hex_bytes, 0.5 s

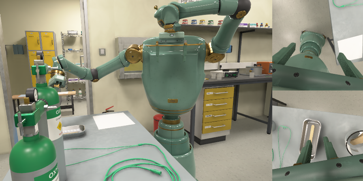R -423 204 885, -6 88 -47, -65 32 68, 30. L 164 11 864, 0 100 0, -99 0 14, 110. Base. Camera 1159, 0 18 98, 100 2 0

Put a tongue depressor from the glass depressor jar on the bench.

8BEAEF50FAE7A52578B968008008008008008000007FF7FF7FE
